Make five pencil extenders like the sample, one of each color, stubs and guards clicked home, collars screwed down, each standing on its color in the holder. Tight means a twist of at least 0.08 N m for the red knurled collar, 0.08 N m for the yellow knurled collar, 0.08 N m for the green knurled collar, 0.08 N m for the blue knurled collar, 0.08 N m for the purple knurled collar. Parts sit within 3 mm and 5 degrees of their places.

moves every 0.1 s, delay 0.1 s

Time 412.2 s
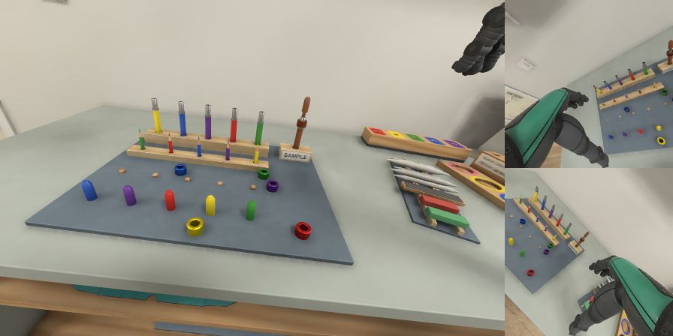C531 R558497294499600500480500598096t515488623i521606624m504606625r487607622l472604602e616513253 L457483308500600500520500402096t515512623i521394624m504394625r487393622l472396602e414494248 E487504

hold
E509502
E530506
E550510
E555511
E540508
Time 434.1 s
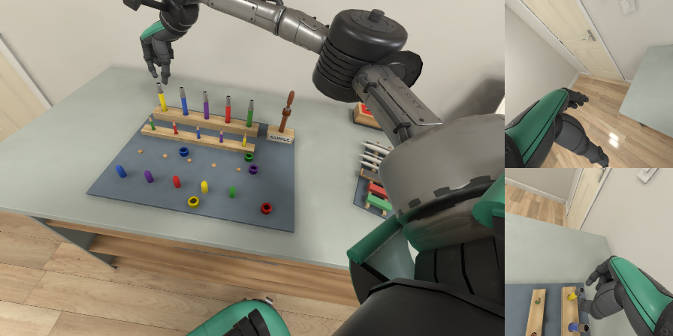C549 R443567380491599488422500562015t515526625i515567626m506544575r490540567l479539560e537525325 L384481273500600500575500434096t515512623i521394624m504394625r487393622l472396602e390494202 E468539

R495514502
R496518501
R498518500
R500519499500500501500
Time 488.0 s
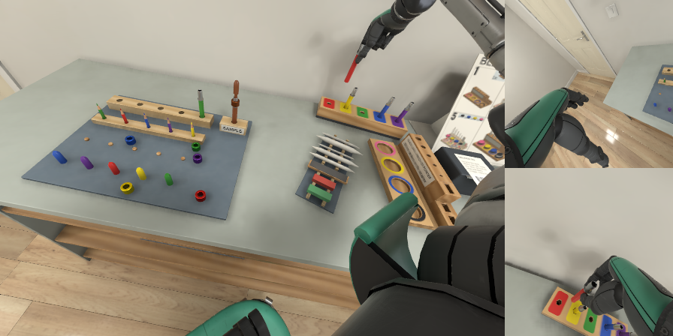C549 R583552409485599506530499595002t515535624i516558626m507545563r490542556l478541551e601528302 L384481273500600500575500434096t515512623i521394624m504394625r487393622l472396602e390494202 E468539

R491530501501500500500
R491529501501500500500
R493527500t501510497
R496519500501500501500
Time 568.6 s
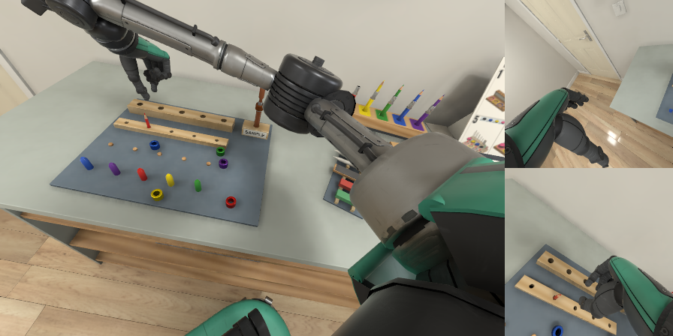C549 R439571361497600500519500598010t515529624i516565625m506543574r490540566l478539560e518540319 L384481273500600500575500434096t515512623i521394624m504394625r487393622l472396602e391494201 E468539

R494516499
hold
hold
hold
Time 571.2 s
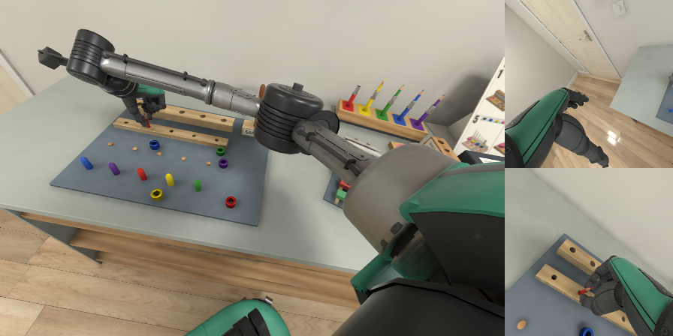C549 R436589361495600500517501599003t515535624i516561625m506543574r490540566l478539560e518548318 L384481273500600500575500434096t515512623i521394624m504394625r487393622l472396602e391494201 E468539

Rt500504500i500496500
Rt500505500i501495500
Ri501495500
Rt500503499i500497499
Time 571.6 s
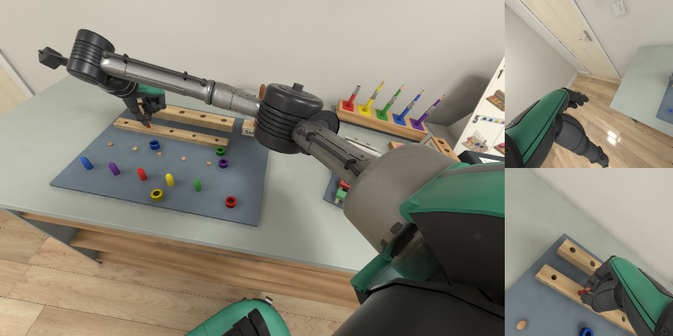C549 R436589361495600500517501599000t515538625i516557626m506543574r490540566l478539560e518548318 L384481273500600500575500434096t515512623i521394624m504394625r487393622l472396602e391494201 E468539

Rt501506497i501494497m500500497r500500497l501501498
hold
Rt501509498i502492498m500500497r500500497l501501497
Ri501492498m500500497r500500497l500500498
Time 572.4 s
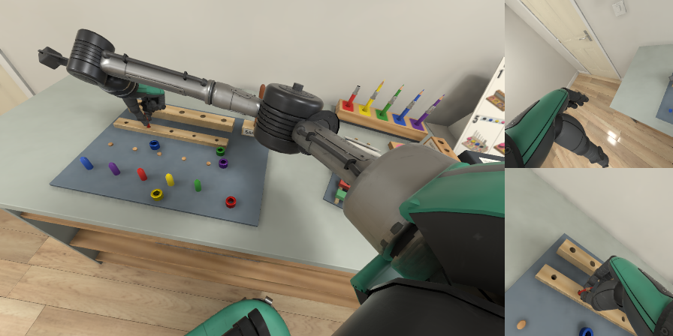C549 R436589361495600500517501599000t515539625i516557626m506544568r490540560l479540555e518548318 L384481273500600500575500434096t515512623i521394624m504394625r487393622l472396602e391494201 E468539

R506483501
R516467504500501500500e513485508
R529461509500503500500
R541467512499503500500m500501499r500501499l500500499
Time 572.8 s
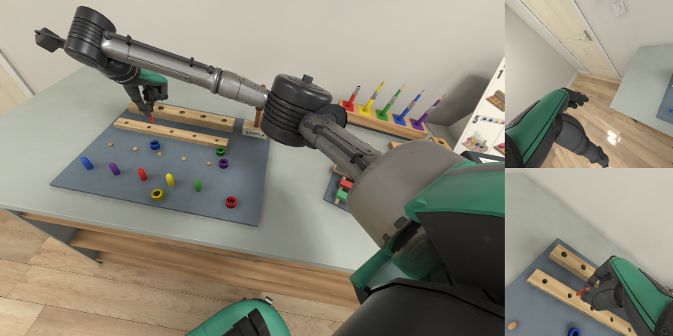C549 R442578363495600500518500598000t515539625i516557626m506544566r490541559l478541553e523544321 L384481273500600500575500434096t515512623i521394624m504394625r487393622l472396602e391494201 E468539

R550477514499503500500
R553481516500503500500
R553484516500503499500e545495507
R554485516499503499500e544494505
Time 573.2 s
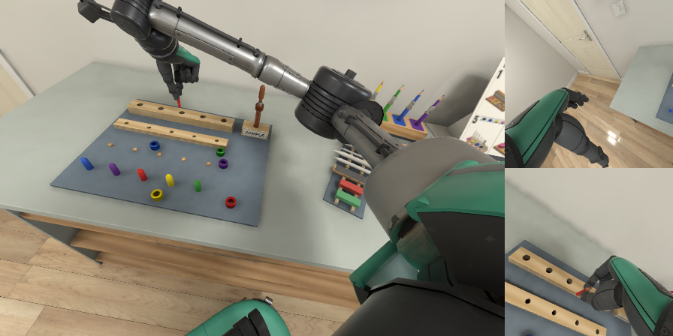C549 R463569369495600501523500597000t515539625i516557626m507545565r490542558l478541553e541542325 L384481273501600500575499434096t515512623i521394624m504394625r487393622l472396602e391494201 E468539

R554486516499503500500e544495501
R554487516500503500500e543496498
R554487516500503500500
R555490516499503499500
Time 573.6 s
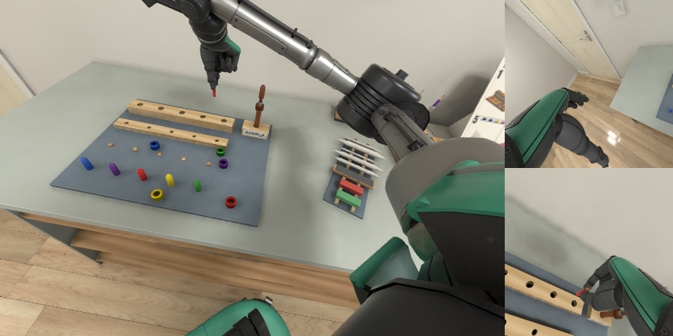C549 R486563376495600501527501596000t515539625i516557626m507545565r490542558l478541553e560541324 L384481273500600500575500434096t515512623i521394624m504394625r487393622l472396602e391494201 E468539

R555490516500504499500
R554490516500504499500
R554491516500503500500
R555491516500503500500e535492486
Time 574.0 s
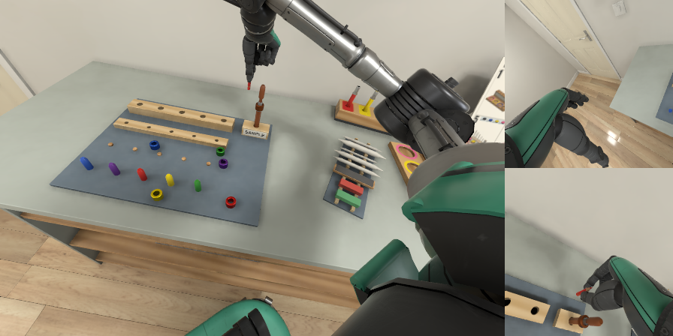C549 R509559383495600501531501595000t515539625i516557626m507545565r490542558l478541553e576539319 L384481273501600500575499434096t515512623i521394624m504394625r487393622l472396602e391494201 E468539

R555491516500503499500e532492485
R555491516500503499500e528493485
R555493516500503500500e528493483
R555494516500504500500
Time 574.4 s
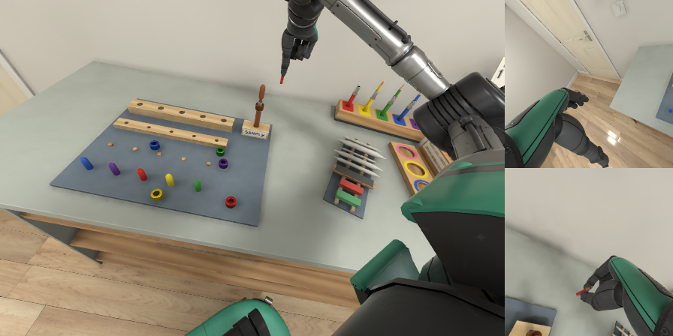C549 R533556389496600501536500593000t515539625i516557626m507545565r490542558l478541553e588536313 L384481273500600500575500434096t515512623i521394624m504394625r487393622l472396602e391494201 E468539

R555493516500504500500
R555494516500503500500
R555495516500503500500
R555495516501503500500
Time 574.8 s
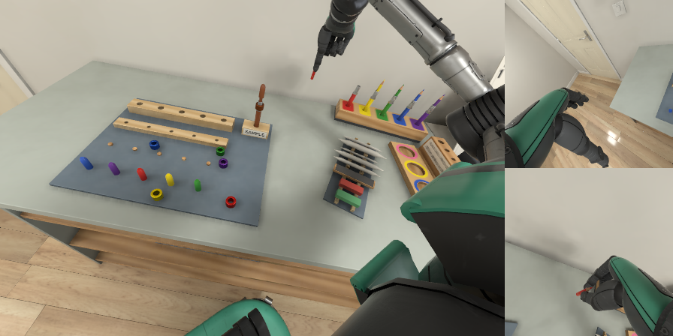C549 R556554396495600501540501592000t515539625i516557626m507545565r490542558l478541553e596534307 L384481273500600500575500434096t515512623i521394624m504394625r487393622l472396602e391494201 E468539

R555496516501503500500
R555497516501503499500
R555498516500503499500
R555500516500503500500
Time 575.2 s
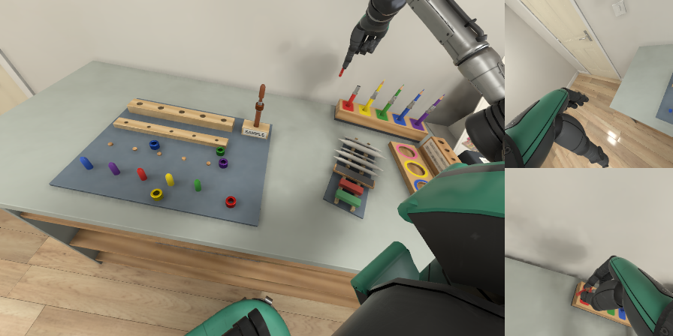C549 R579552403496600502544500590000t515539625i516557626m507545565r490542558l478541553e599533304 L384481273500600500575500434096t515512623i521394624m504394625r487393622l472396602e391494201 E468539

R548503514501504500500
R536507510501504499500
R521507506
R509504503
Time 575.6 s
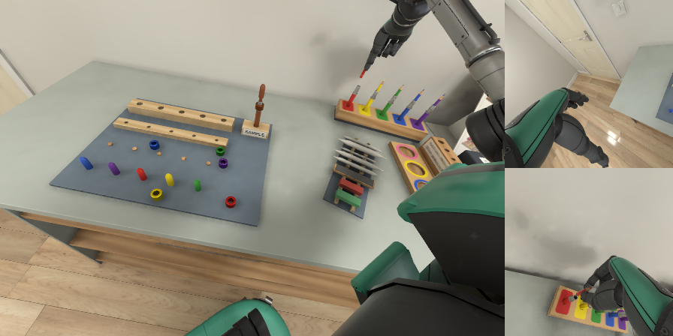C549 R595555408496600502548500588000t515539625i516557626m507545565r490542558l478541553e598533304 L384481273500600500575500434096t515512623i521394624m504394625r487393622l472396602e391494201 E468539

hold
hold
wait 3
R499499501
hold
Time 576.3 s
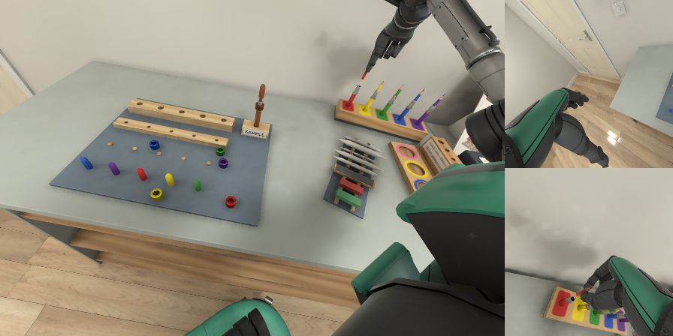C549 R596555408496600502548500588000t515539625i516557626m507545565r490542558l478541553e598533304 L384481273500600500575500434096t515512623i521394624m504394625r487393622l472396602e391494201 E468539

hold
hold
R499508496502500501500
R497515492503500502500
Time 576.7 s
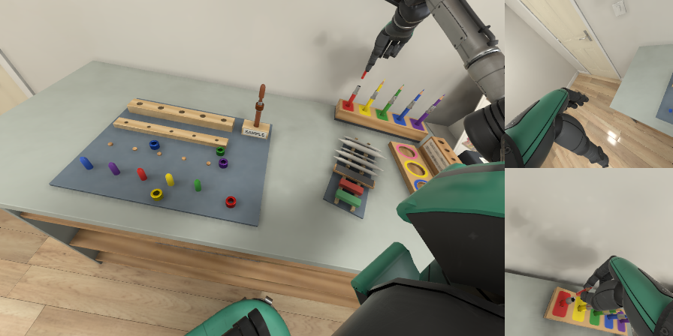C549 R595555408496600503548499588000t515539625i516557626m507545565r490542558l478541553e600533303 L384481273500600500575500434096t515512623i521394624m504394625r487393622l472396602e391494201 E468539

R499514493
R500507497501500501500
R501504500
R502504501
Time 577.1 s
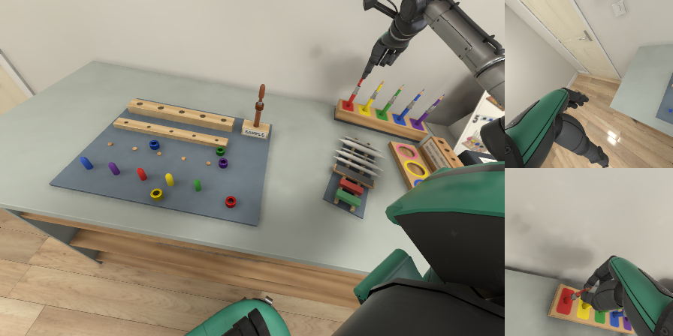C549 R595560406494600506548498588000t515539625i516557626m507545565r490542558l478541553e603533300 L384481273500600500575500434096t515512623i521394624m504394625r487393622l472396602e391494201 E468539

R501504501
R499504500
R499504500
hold
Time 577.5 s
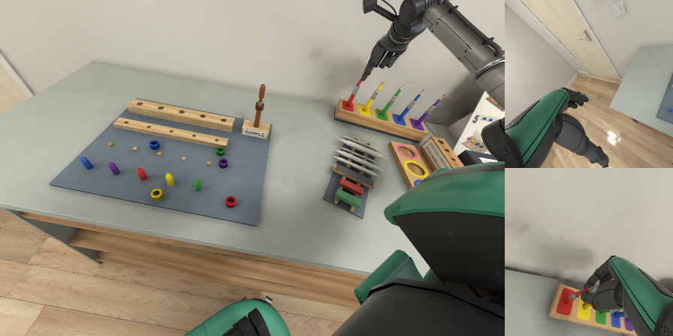C549 R595561407494600506548497588000t515539625i516557626m507545565r490542558l478541553e603533300 L384481273500600500575500434096t515512623i521394624m504394625r487393622l472396602e391494202 E468539

hold
hold
hold
hold
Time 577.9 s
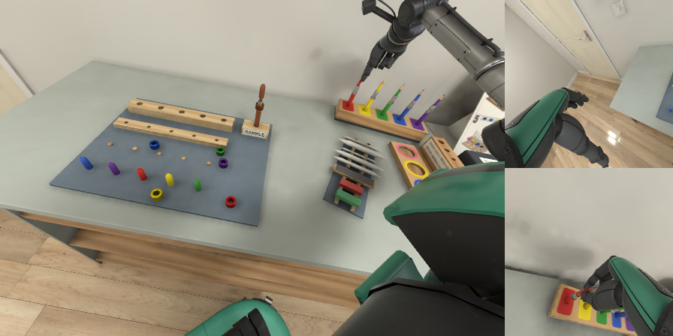C549 R595562407494600506548498588000t515539625i516557626m507545565r490542558l478541553e603533300 L384481273500600500575499434096t515512623i521394624m504394625r487393622l472396602e391494201 E468539

R500493500
R500487501
R501483503
R501484504
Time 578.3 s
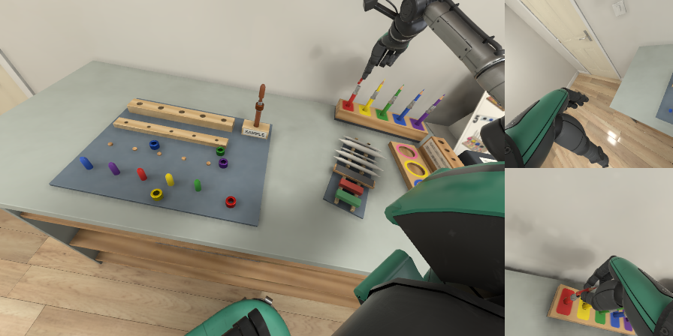C549 R595559407494600506548498588000t515539625i516557626m507545565r490542558l478541553e602533301 L384481273500600500575500434096t515512623i521394624m504394625r487393622l472396602e391494201 E468539

R501491503
hold
hold
R500499499t502509497
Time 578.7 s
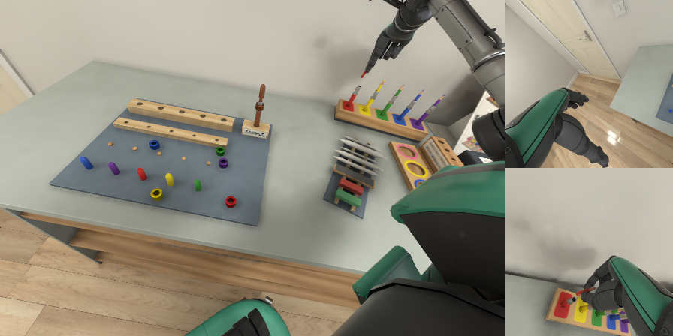C549 R595556408494600506548498588000t515539625i516557626m507545565r490542558l478541553e600533302 L384481273500600500575500434096t515512623i521394624m504394625r487393622l472396602e391494201 E468539

hold
R500500500500500499500
R499505499500501495500
R497510498499501492500
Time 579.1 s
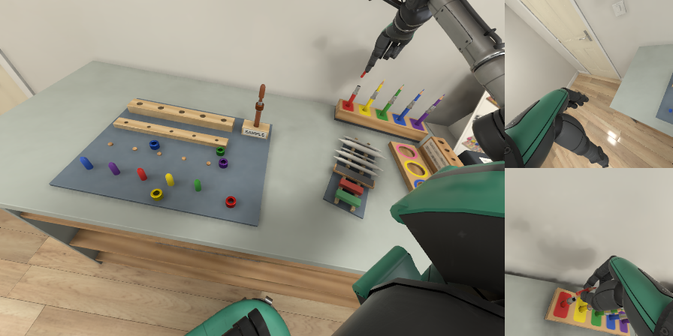C549 R595556408497600506548496587000t515539625i516557626m507545565r490542558l478541553e601533302 L384481273500600500575500434096t515512623i521394624m504394625r487393622l472396602e391494201 E468539

R496512497499500490500
R496512497499500491500
R498509498499500494500
R500505499
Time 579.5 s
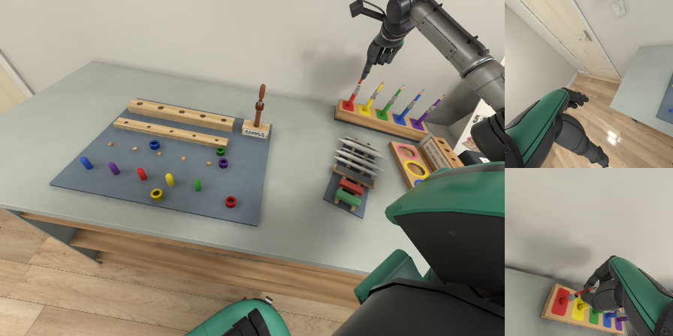C549 R594561407509599504548492587000t515539625i516557626m507545565r490542558l478541553e601534302 L384481273500600500575500434096t515512623i521394624m504394625r487393622l472396602e391494201 E468539

R501504500
R502504500
R501504500
R500505500
